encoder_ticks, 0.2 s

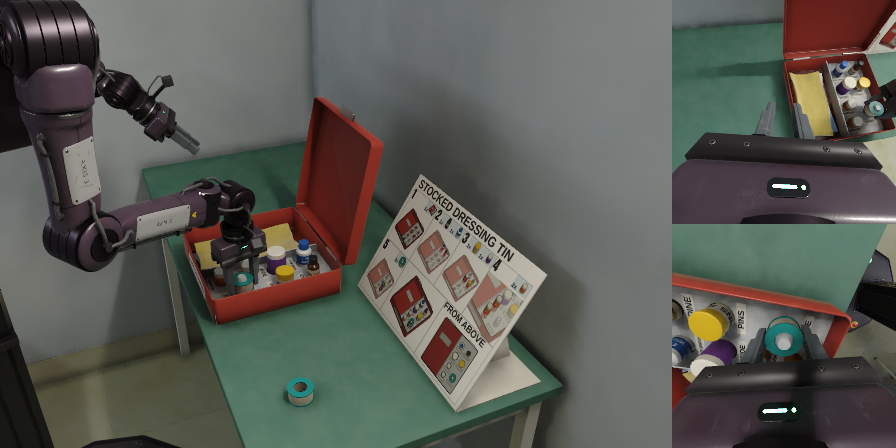R joints -6 -2 -22 83 19 -78 93, 388 -98 64, 0 0 -100, -100 0 0, 49. L joints -19 42 -1 118 -39 -30 45, 464 220 263, 62 -34 -71, -48 -87 0, 24. Torso joints 945. Base. Camera -151 -1089 868, 54 67 -51, 78 -63 0
1982,2029,1800,2995,2261,1162,3111,49,1829,2522,2038,3390,1600,1712,2562,24,945,0,0,2048

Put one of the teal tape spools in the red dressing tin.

1987,2020,1808,2968,2255,1184,3109,39,1829,2522,2038,3390,1600,1712,2562,24,945,0,0,2048
